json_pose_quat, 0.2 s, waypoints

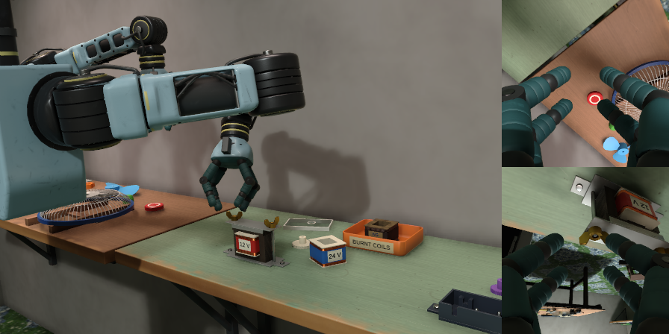R 386 -188 110, -44 -19 -88, 42 -91 0, 38, tips 19 -27 131, 19 26 131, -19 27 131, -19 -27 131. L 440 81 256, 0 -1 -100, -79 61 0, 26, tips 19 21 131, 19 -21 131, -19 -21 131, -19 21 131. Base. Camera -332 -894 367, 73 65 -18, 65 -75 -6
{"right": {"position": [0.386, -0.188, 0.110], "rotation": [0.050, 0.947, 0.207, -0.241], "gripper": 0.038, "thumb": [0.019, -0.027, 0.131], "index": [0.019, 0.026, 0.131], "middle": [-0.019, 0.027, 0.131], "ring": [-0.019, -0.027, 0.131]}, "left": {"position": [0.440, 0.081, 0.256], "rotation": [0.000, 0.439, -0.898, 0.003], "gripper": 0.026, "thumb": [0.019, 0.021, 0.131], "index": [0.019, -0.021, 0.131], "middle": [-0.019, -0.021, 0.131], "ring": [-0.019, 0.021, 0.131]}, "base": [0.000, 0.000, 0.000]}

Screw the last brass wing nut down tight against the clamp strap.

{"right": {"position": [0.387, -0.188, 0.114], "rotation": [0.063, 0.935, 0.259, -0.233], "gripper": 0.039, "thumb": [0.019, -0.028, 0.131], "index": [0.019, 0.028, 0.131], "ring": [-0.019, -0.026, 0.131]}, "left": {"rotation": [0.001, 0.439, -0.899, 0.002]}}
